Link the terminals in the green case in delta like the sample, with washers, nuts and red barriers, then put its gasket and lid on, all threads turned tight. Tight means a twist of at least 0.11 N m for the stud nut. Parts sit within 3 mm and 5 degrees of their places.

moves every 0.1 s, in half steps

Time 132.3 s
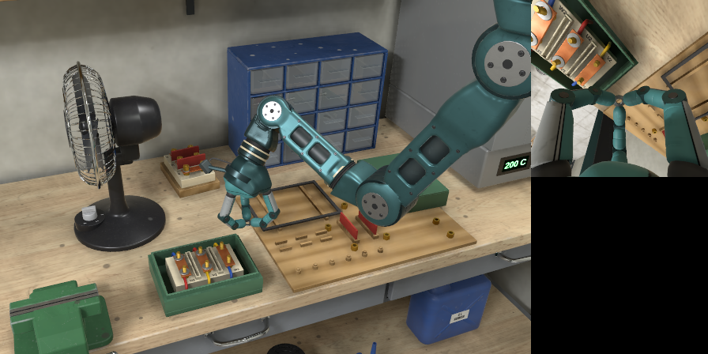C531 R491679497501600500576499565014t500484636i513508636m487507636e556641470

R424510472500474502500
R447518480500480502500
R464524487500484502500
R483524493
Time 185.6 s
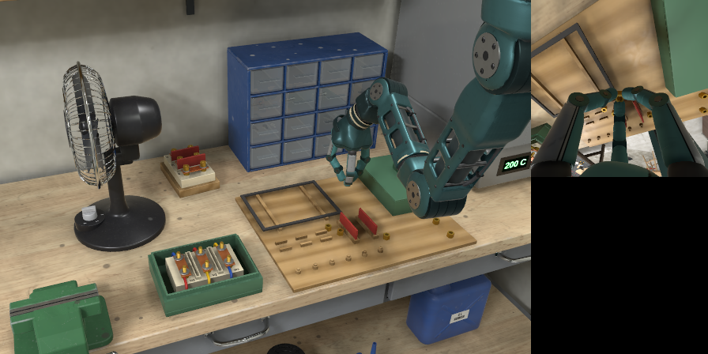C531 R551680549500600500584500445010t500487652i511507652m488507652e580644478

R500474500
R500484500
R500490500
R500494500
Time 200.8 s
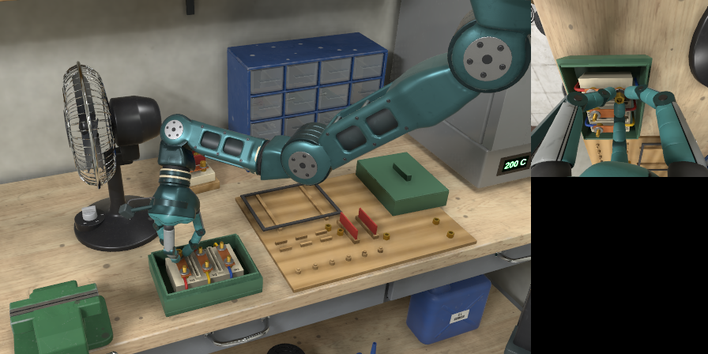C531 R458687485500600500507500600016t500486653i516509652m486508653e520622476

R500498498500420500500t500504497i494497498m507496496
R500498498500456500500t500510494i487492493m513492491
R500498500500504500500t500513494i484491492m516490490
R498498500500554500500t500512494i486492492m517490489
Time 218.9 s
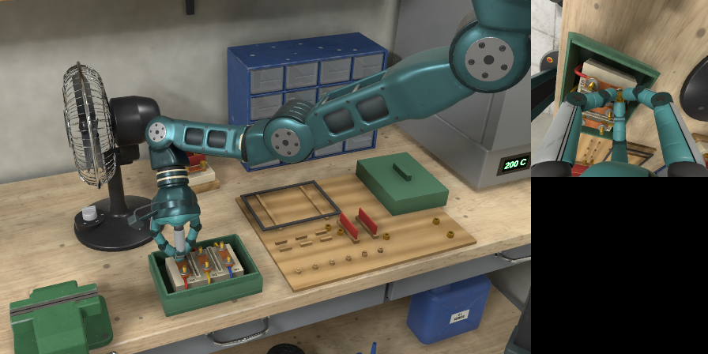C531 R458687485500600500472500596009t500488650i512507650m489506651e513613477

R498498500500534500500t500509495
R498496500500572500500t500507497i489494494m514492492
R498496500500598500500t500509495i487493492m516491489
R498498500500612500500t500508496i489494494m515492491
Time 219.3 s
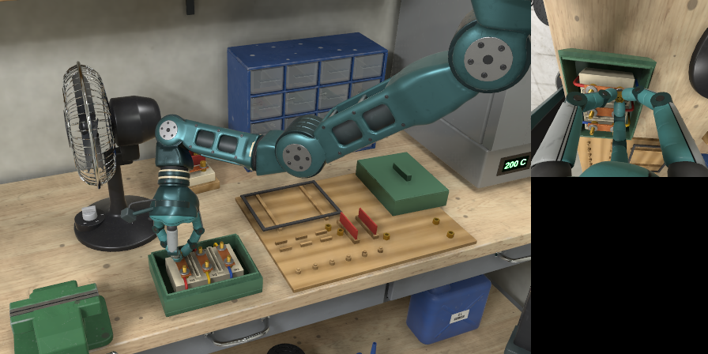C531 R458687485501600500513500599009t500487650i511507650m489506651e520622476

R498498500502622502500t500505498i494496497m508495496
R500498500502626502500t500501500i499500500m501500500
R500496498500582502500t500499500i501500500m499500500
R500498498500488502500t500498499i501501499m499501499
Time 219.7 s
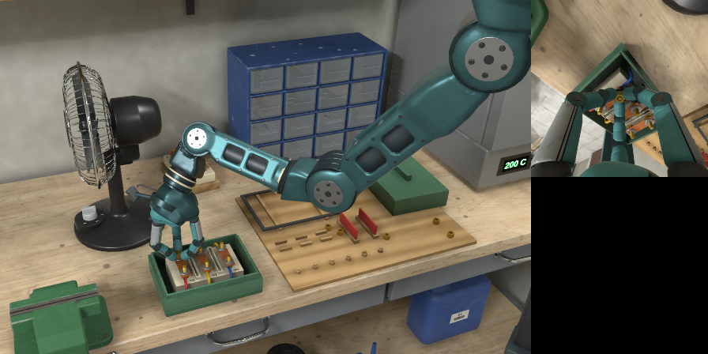C531 R458687484500600500578500562012t500486651i513507651m488507652e533635470

R500502500500410500500i501500499m499501499
R498502502500378500500t500499500
R498500502500380500500t500500502i504502502m502499501
R498498500500392500500t500497501i501501501m501500500
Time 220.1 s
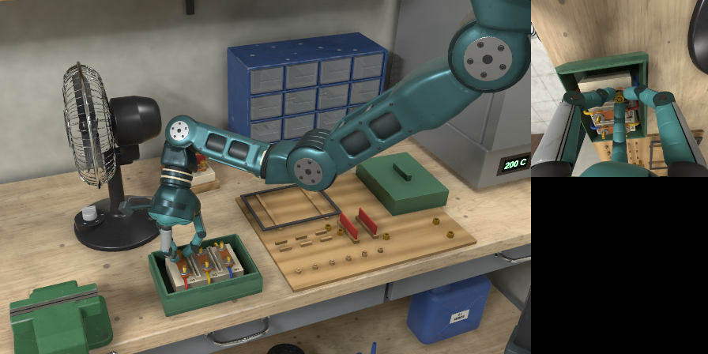C531 R458687485499600501518500598016t500484651i515508651m486508652e522624475

R500498498500404498500t500503498i494496497m508495496
R500498498498434498500t500509495i486492492m514492491
R500498498498470500500t500511494i485491491m516491489
R498498498500520500500t500509496m516491490
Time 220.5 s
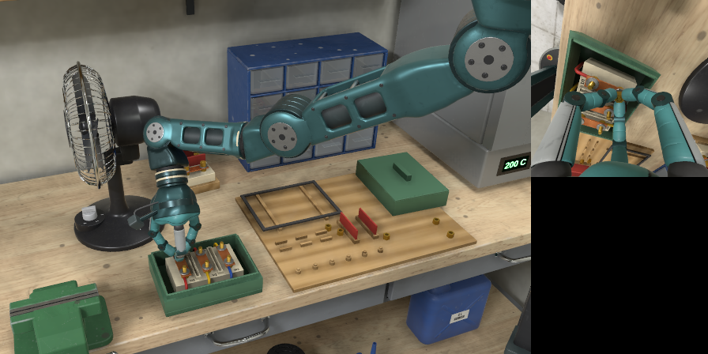C531 R458687485500600500471500596009t500487649i511506649m489507651e512611478

R498498498502562500500i488493493
R500498498500580500500
R500498498500556502500t500507497i491495495m513493492
Rt500508496i488494493m515492491
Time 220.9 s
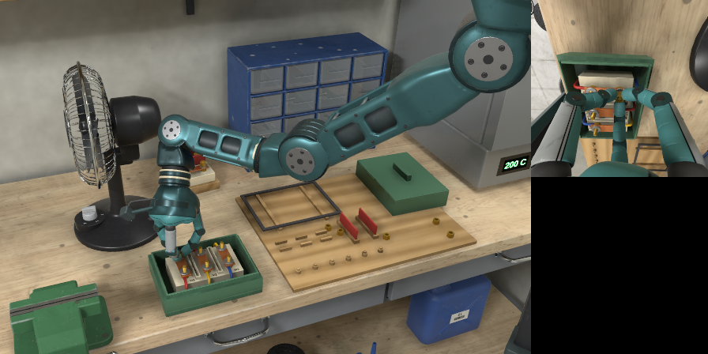C531 R458687485500600500513500599009t500487650i511506649m489506651e521623476

Rt500509496i487493493m515491491
hold
R500498498500510500500
R500498500500554500500m516491490
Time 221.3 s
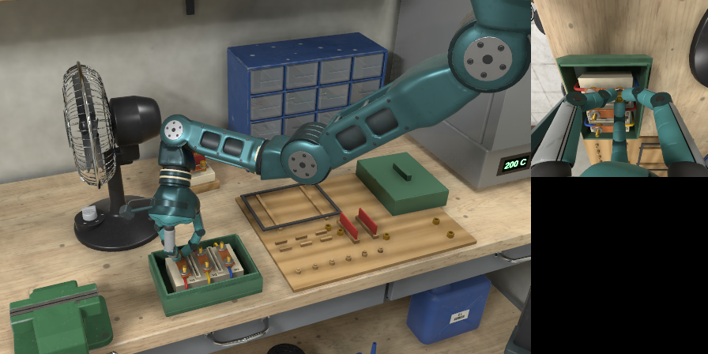C531 R458687485500600500517500599009t500487650i511506650m489507651e522624476

R500500500500598500500t500506497i491495495m511494494
R500498498500620500500t500502499i497499499m503498498
R500498498500602502500t500499500i501500500m499500500
R500500498500518502500t500499500i501501500m499501500
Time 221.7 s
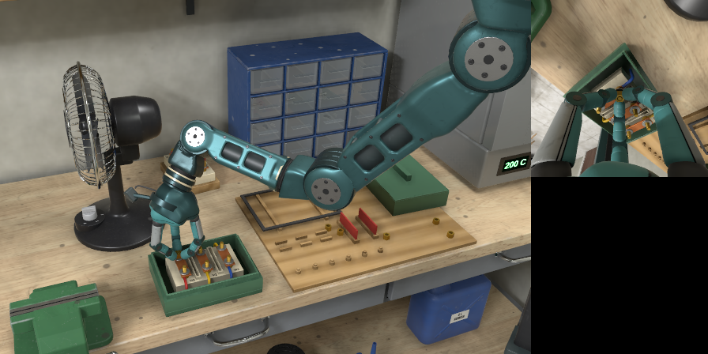C531 R458687485500600500577500564011t500486650i512507650m488507651e532635470

R500502498500430500500t500499500
R498502500500384498500
R498500502500378500500t500499502i503502502m501500501
R498498500500388500500t500497501i502501501m499500500
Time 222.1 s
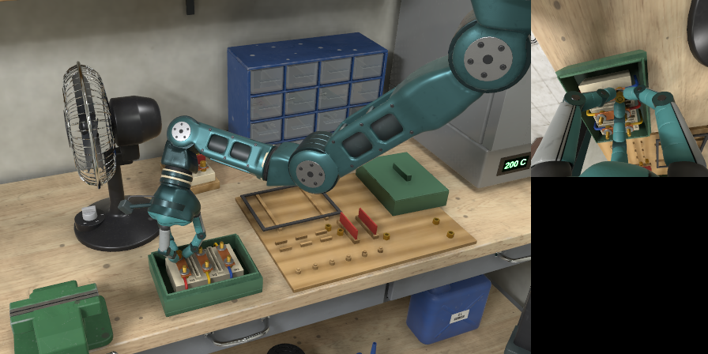C531 R458687485500600501525500597015t500485651i514508651m486508652e523626475

R500498500500398500500t500503498i495497497m507496496
R500498498500422500500t500510495i487492493m514492492
R500498498498458500500t500512494i484491491m517490490
R498498498500504500500m516491490
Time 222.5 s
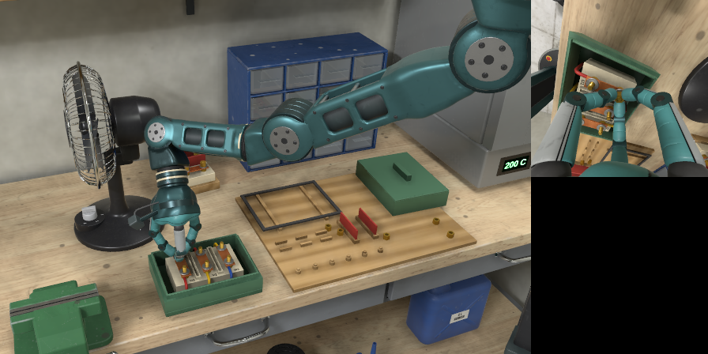C531 R458687485499600500471500596009t500487650i511506649m488507651e513612478

R498498500500552500500
R500498500500584500500
R500498500500604500500
R500498498500616500500t500508496i490494494m513492492
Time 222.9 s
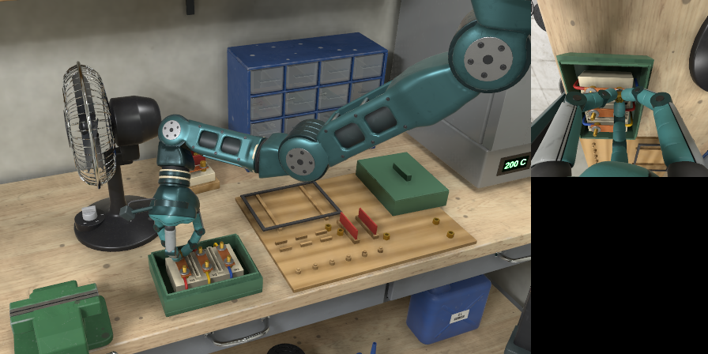C531 R458687485500600500521500598009t500487650i511506649m489507651e522624475

R500498498500624502500t500503499i496498498m506497497
R500498498500620502500t500499500i500500499m499500500
R500498498500546502500t500499500i501500500
R500500498500452500500t500499500m499500500
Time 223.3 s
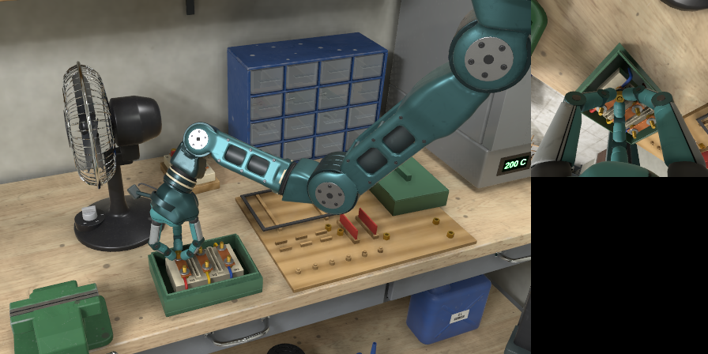C531 R458687484500600500578500563012t500486650i513507650m487507651e533635470

R498502500500392498500
R498502502500376500500t500497502i504502502m499501501
R498500500500384500500t500501502m498501501
R500498498500398500500
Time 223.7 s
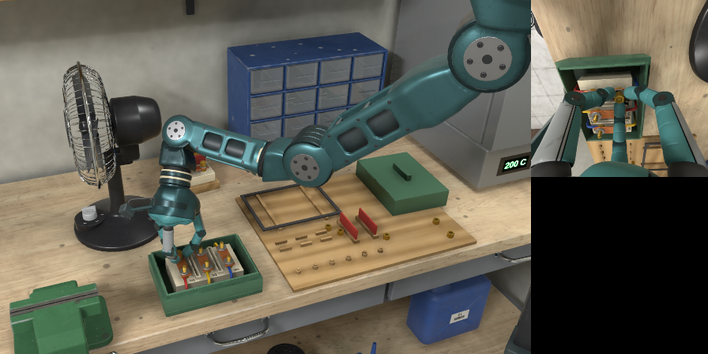C531 R458687485499600500511500599017t500484652i516509652m485508652e521623476

R500498498500414500500t500504501
R502498498500446500500t500501500i499499500m501499500
R500498500500488500500t500506496i491495496m509495496
R502500502500538498500t500512494i484491492m516491492
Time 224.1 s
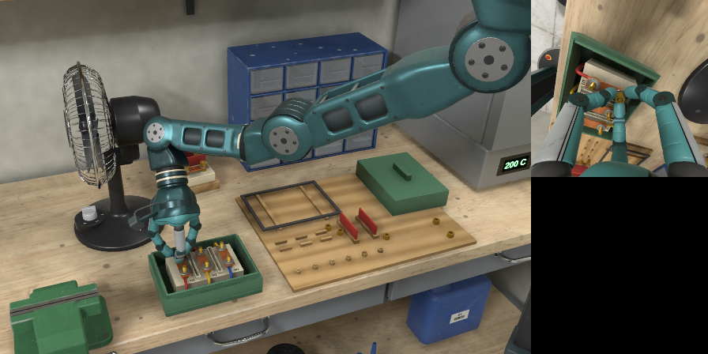C531 R458687484499600500472500596013t500488652i514508651m486508652e513613477

R500500502500576500500t500507497i491495496m511494495
R500500502500600500500i496497498m508495496
R500500500500614500500t500508496i494496497m510494495
R502500500500622500500t500504498i497498498m505497497
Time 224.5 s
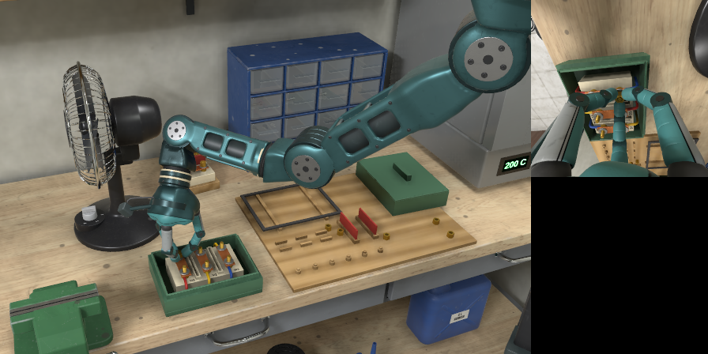C531 R458687484500600501535499594010t500488652i511507650m488507652e524627474

R502500500500626502500t500500499i499500500m501500500
R502500498500572502500t500499500i501500500m499500500
R502500498500478502500t500499500i501501500m499501500
R500500500500406500500t500498500i501501499m498501499
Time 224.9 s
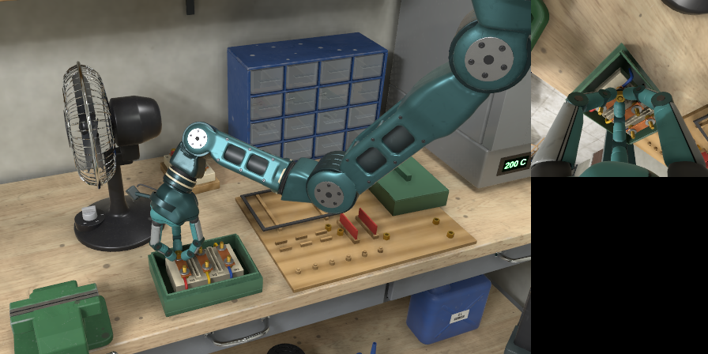C531 R458687484500600500572500570013t500486652i513508651m487508652e532634471

R498502502500378500500t500497500i502501499m497502500
R498500500500380500500t500499501i503502502m503498501
R500498498500394498500t500499500i504502502m503499501
R500498498500406498500i503502502m504498500
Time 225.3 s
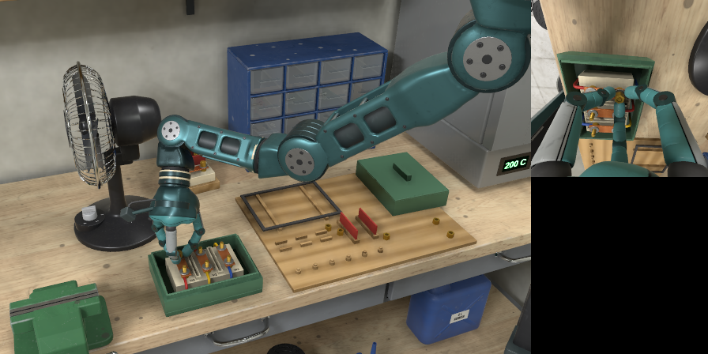C531 R458687485500600501499499600017t500484653i516509652m486508653e519620476

R500498498498436500500t500504498i496498498m505497497
Rt500510496i488493494m511494493
R500500500500524500500t500515493i482490490m518490488
R498500500502568500500
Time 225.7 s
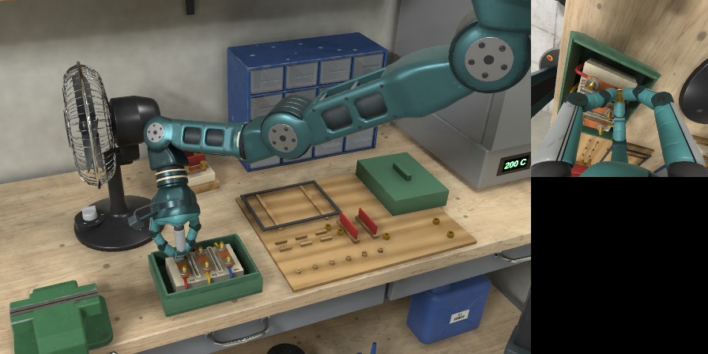C531 R458687485500600500477500597009t500488651i511507650m488507652e514614477

R498498500500596500500t500507497i494496497m512493493
R500498500500610502500t500508496i492496496m513492492
R500498500500620502500t500506497i494497497m509495495
R500498500500624500500t500502499i498499499m502499499
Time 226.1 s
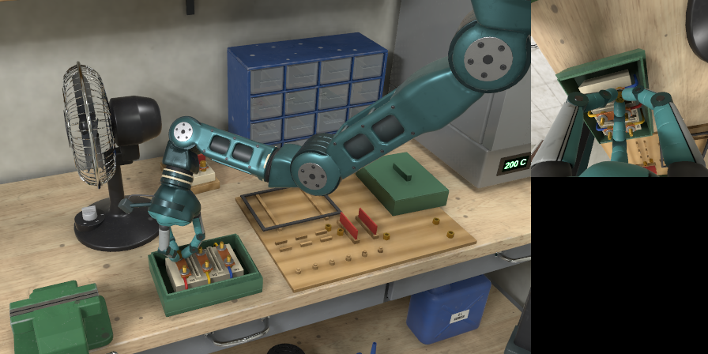C531 R458687485500600500549500587009t500488651i512507650m488507652e527630473

R500498500500596500500t500499500i500500499m499500500
R500498498500508502500t500499500i501500500m499501500
R500500500500424500500t500498500i501501500m499501500
R500502502500382500500
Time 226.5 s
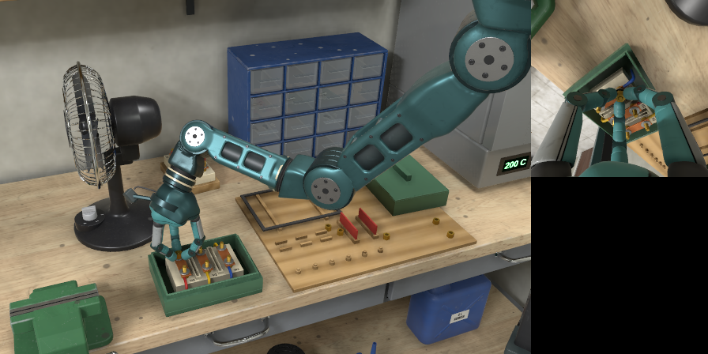C531 R458687484500600501562500579013t500486651i514508650m487508652e530632472

R498502500500378500500t500498501i504502502m503498500
R500500498498390500500t500500501i501501501m502499499
R500498498500400500500t500506497i494496497m509495495
R500498500500424500500t500512494i486492492m516491490
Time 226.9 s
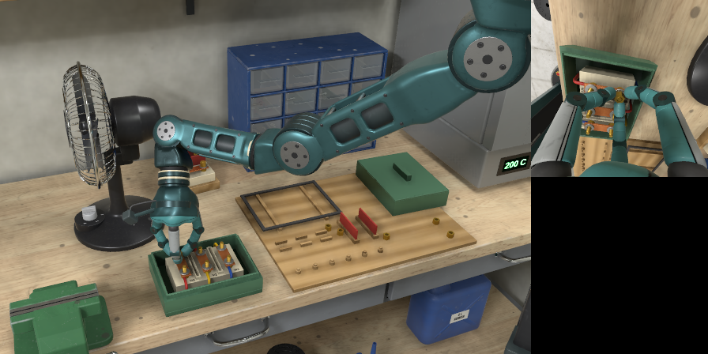C531 R458687485500600500487500599013t500486652i514508651m488507652e516617477

R498496498500462500500t500513493i484491491m517490489
R498496500500510500500i487493493
R498496500500556500500t500509495i489494494m514492491
R498496500500586500500t500510495i488493493m516491490
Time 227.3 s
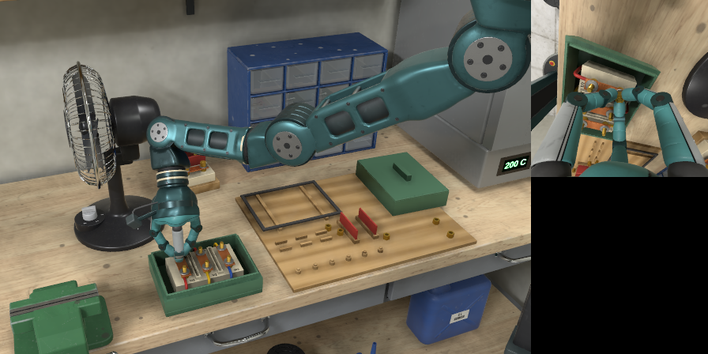C531 R458687485500600500487500599009t500488650i511506650m489507651e516617477

R498496500500606500500t500509495i490494494m514492491
R500498500500618502500t500508496i491495495m512493493
R500498500500624502500t500503498i496498498m505497497
R500496500500620502500t500499500i501500500m499500500
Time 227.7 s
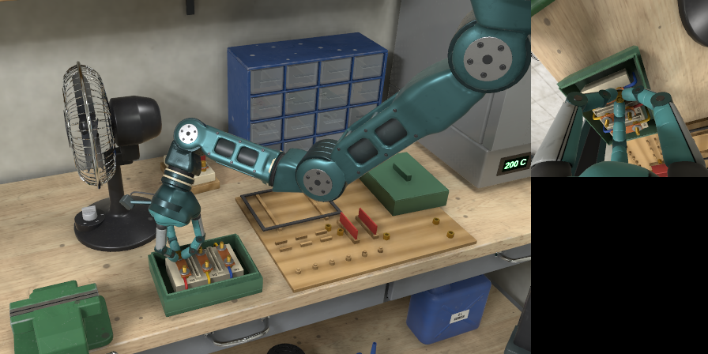C531 R458687485500600500562500579009t500487651i511507650m488507651e530632472

R498496498500580502500t500499500
R498498498500534502500t500499500i501501500m499501500
Rt500499500
Ri500500499
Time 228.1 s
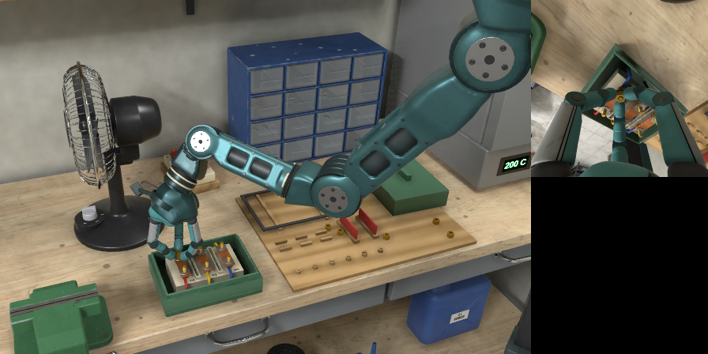C531 R458687484499600500586501552014t500486651i514508650m486508652e534636469

R502502500500500498500
Rm501500499
R502500498500478500500
R500500500500432500500
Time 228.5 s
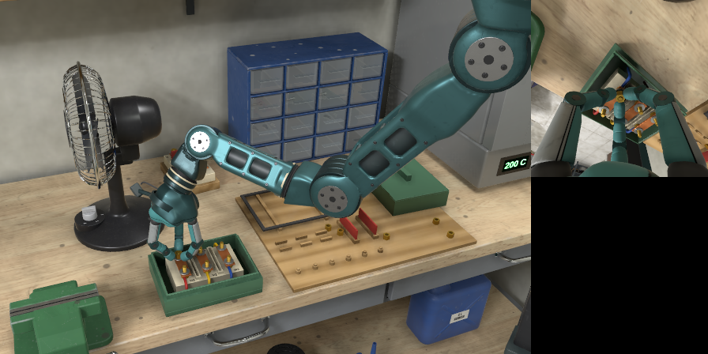C531 R458687484500600500583500556014t500485651i514508650m486508651e534636469

R500500502500394500500
R498500502500376500500
R498500500500380500500t500502502i501500503m501499502
R498498500500394500500t500497501i504502502m498501501
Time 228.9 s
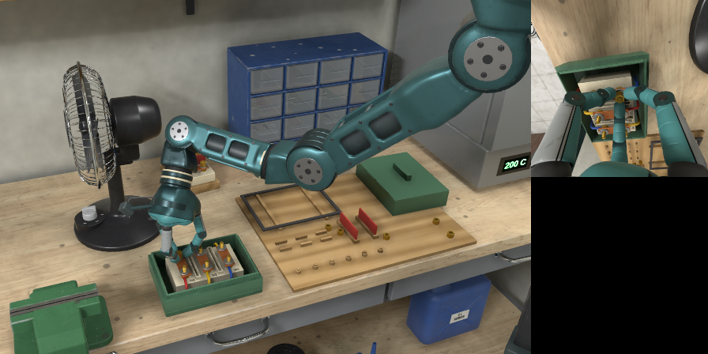C531 R458687485500600500518500598015t500485652i514508651m486508652e522624475

R498498500500406500500t500503498i497498498m505497497
R500498498500432500500t500511495i487492493m515492492
Rt500515493i482490490m519489489
R500500500500516500500i486492493
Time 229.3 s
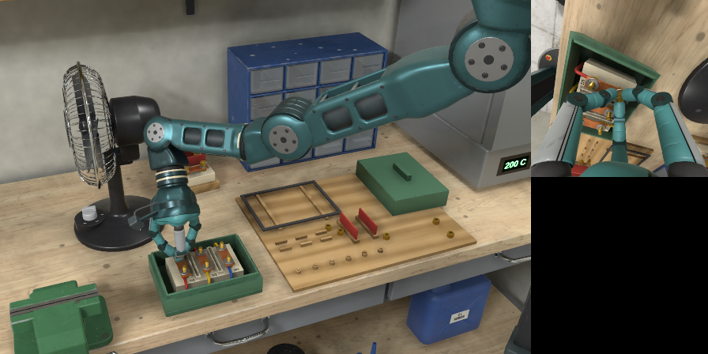C531 R458687484499600500471500596009t500488651i511506649m488507651e513612477

R500500500500560500500t500507497i493496497m512493494
R500500500500588500500
R500500500500606500500t500508496i492495496m513492493
R500502500500618500500t500507497i493496496m511494494
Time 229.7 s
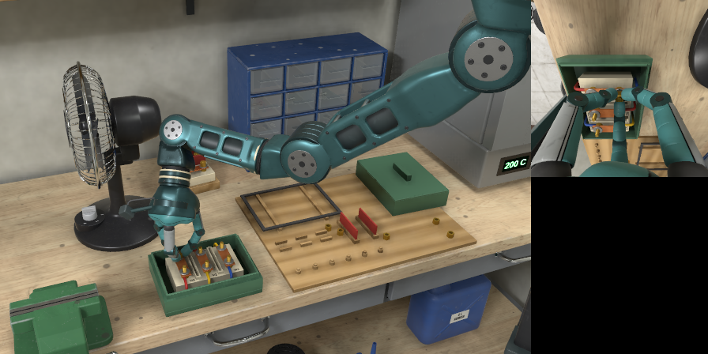C531 R458687485500600501524499597009t500487651i511506650m488507652e523625475

R500502498500624502500t500502499i497499499m504498498
R500500498500610502500t500499500i501500500m499500500
R500500498498528500500t500499500i501501500m499501500
R500502498500438500500t500498500i501501500m498501500
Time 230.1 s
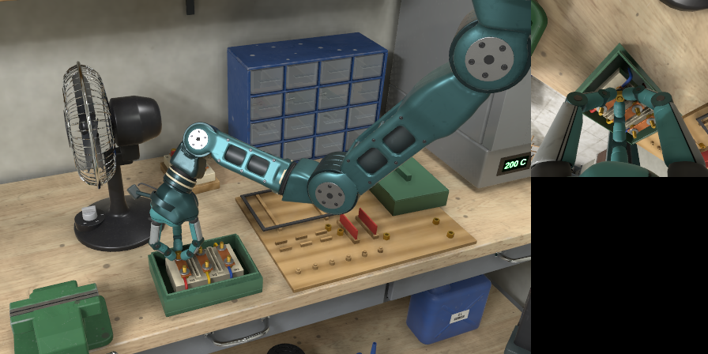C531 R458687484500600500577500564012t500486652i513507651m487507652e532634470

R500502500500386500500t500498500i501501500
R498502502500376500500t500501501i503502502m501499501
R498498500500388500500t500503501m503498501
R500498498500402500500t500499500m501499500
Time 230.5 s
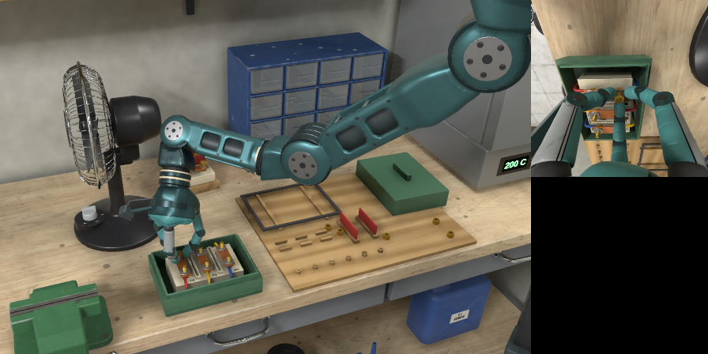C531 R458687485500600500508500600016t500485653i516509652m486508653e520622476

R500498498500420500500t500504497i494497497m507496496
R500498500500452500500t500509495i487492493m513493492
R498498500500494500500t500513493i482490489m518490488
R498498502500542500500i487492492m516491489
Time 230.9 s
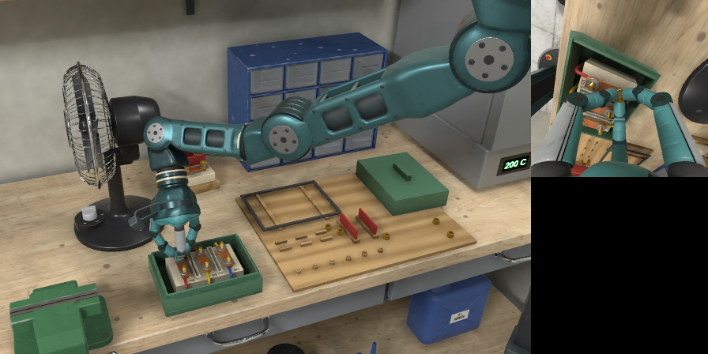C531 R458687484500600500473500596009t500488651i511506650m488507652e513613477

R498498500500578500500t500506497i493496496m511493493
R500498500500602500500t500508496i491495495m513492492
R500498500500616502500t500509495i490494494m514492491
R500498500500622502500t500504498i495497497m507496496
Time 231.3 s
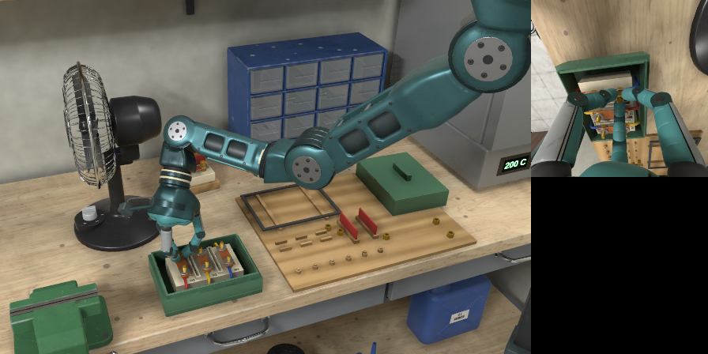C531 R458687485500600501537499593009t500488650i511507650m488507651e525628474

R500498500500624502500t500499500i499500500m500500501
R500498500500564500500i501500500m499501500
R502498498500470500500t500498500i501501500m499501500
R500500500500400500500t500498500i501501499m499501499
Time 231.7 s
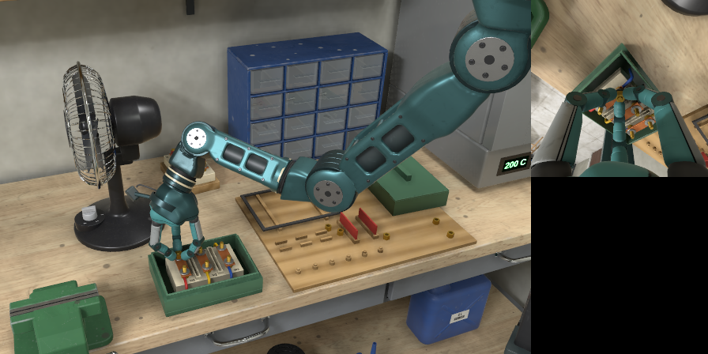C531 R458687484500600501571499571013t500486651i513508651m487508652e531633471

R498502500500376500500t500497501i503502501m500500501
R498500500498382500500t500497502i503502502m503498501
R500498498498396500500t500501500i499499500m504498498
R500498498500410500500t500508496i490494495m511494493
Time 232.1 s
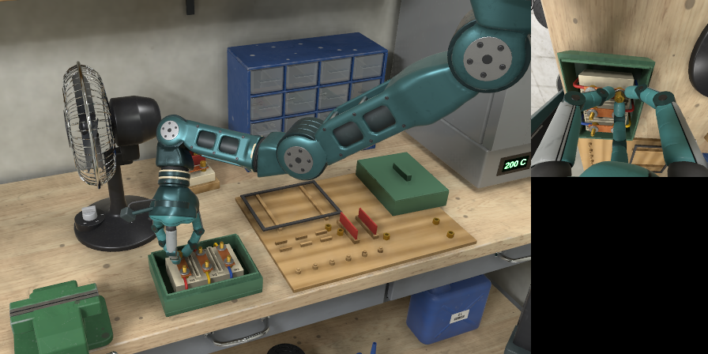C531 R458687485500600500497500600017t500483652i516509652m487508653e518620477

R500498498500440500500t500513493i484491490m516491488
Rt500511494i486492491m516491489
R498498500500524500500i487493492m515491490
R498496500500566500500t500509496
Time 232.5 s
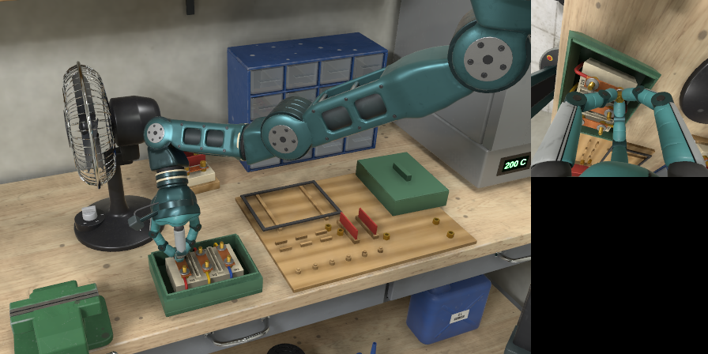C531 R458687485500600500477500597009t500488650i511506649m489506650e514614477

R498496500500594500500i488493493
R498496500502612502500t500506497i491495495m511493493
R498498500502620502500t500505498i493496497m510495495
R500498500500624502500t500506497i492495496m511494494
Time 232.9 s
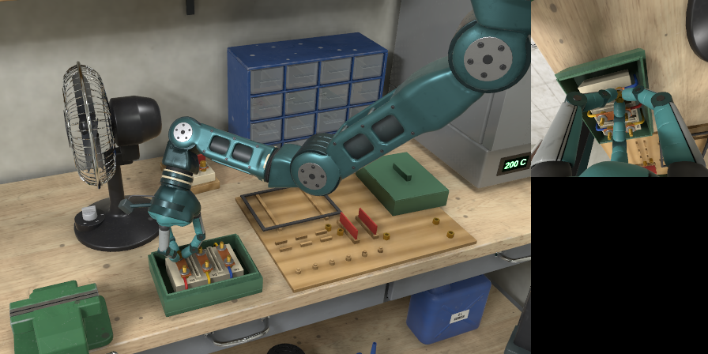C531 R458687485500600501549499587009t500487650i511507650m489507651e527630473

R498496498498612502500t500504498i494497497m508495496
R498496498500568502500t500501499i498499499m502499499
Rt500499500i500500499m500500499
Rt500499500i501500499m499500499
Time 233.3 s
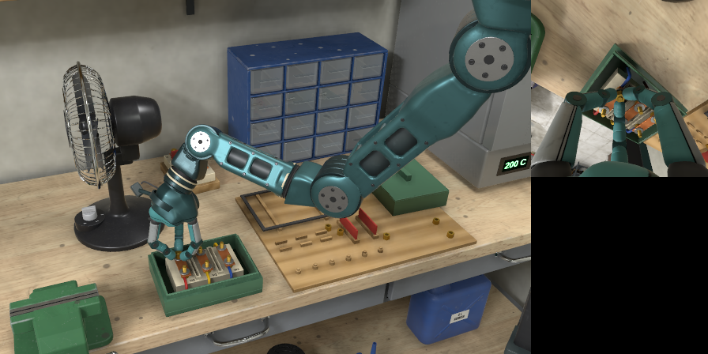C531 R458687485499600500586501552013t500486650i513507651m487508652e534636469

Rt500498500i501501499m500500499
Rt500497500i502501500m499500499
Rt500496500i503502500m498501499
Rm497501500
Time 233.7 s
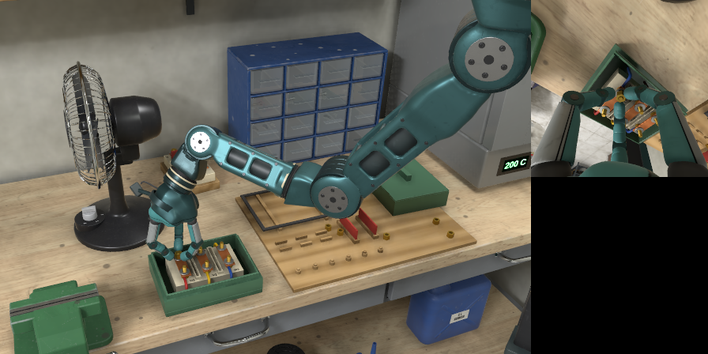C531 R458687484499600500585500552017t500483651i515509650m485508651e534636469

Rt500498500i501501500m497502500
Rt500497501i502501501m497502501
Rt500496501i503501502m497502501
Rt500496501
Ri502501501m498501501
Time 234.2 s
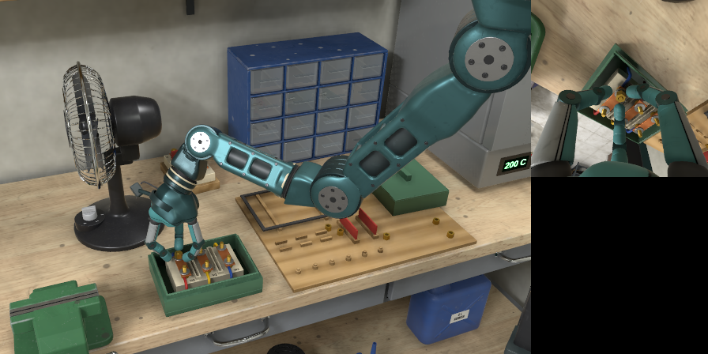C531 R458687484499600500585500552027t500478652i519511652m481511652e534636469

Rt500499501i502501501
hold
R500500500500486500500t500499500i500500501
R502502500500442498500t500503499i495497498m505497498
R500502502500400498500t500501500i499500500m501500500
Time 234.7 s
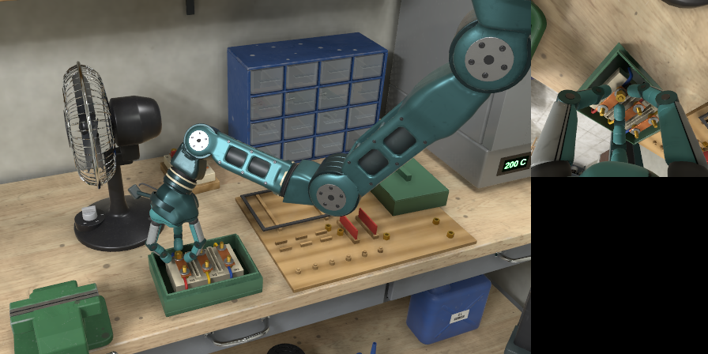C531 R459687484500600501576499565027t500477652i519511652m481511652e532635470

R498498502500378500500
R498498502498378500500
R498498500498392500500
R498498498498404500500
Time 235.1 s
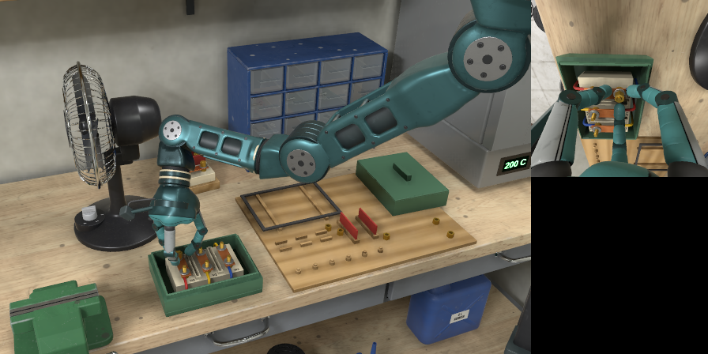C531 R458687485500600500504500600027t500478652i519511652m481511652e519621476

R500500498500426500500t500505500i496498500m504498500
R500498498500460500500
R502500500500488500500t500505500i496497500m504498500
Rt500505500i496497500m504498500
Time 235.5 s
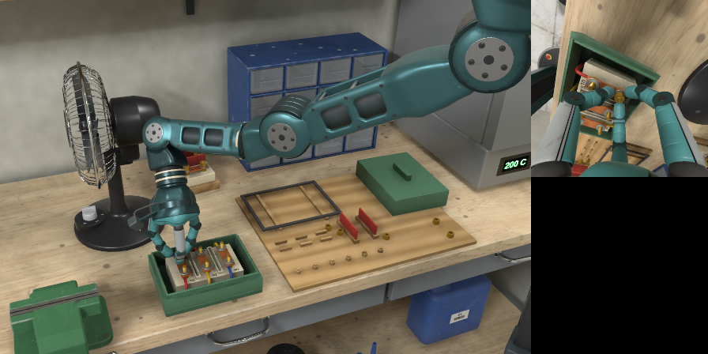C531 R458687484500600500470500595018t500483652i515509652m485509652e512611477

Rt500505500i496497500m504498500
R500500500t500505500i495497500m504498500
Rt500501500i495497500m504498500
Rt500503499i496497498m504498498
Rt500511494i486492491m514492491
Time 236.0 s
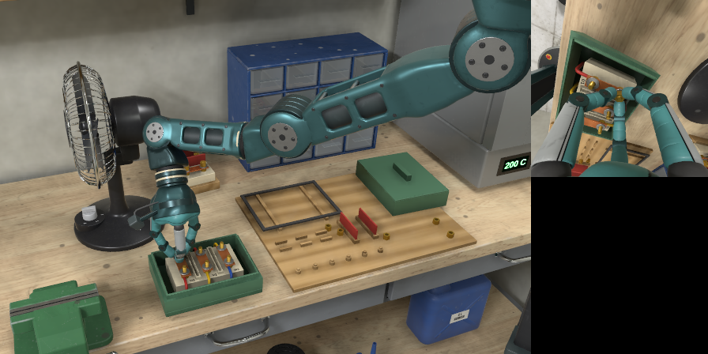C531 R458687485500600500471500596011t500486653i511507653m487507653e512611478

Rt500519489i478487483m523487483
R500500500500518500500t500521487i475485480m526485481
R500500500500554500500t500520488i476486481
R500498500500584500500i476486482
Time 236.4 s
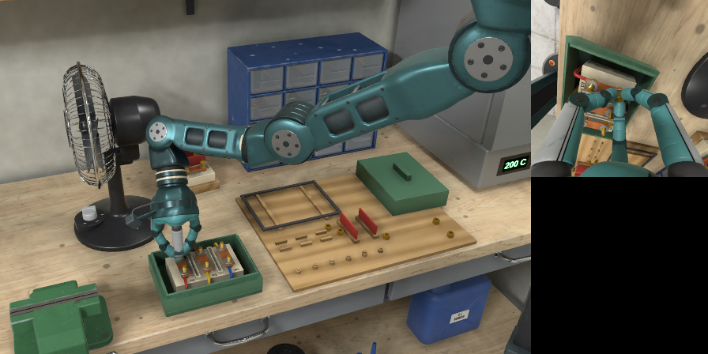C531 R458687485500600500486500599008t500488652i510506652m488507652e516616477

R500498500500596502500m525485482
R500498498500582502500
R500498498498548500500
hold
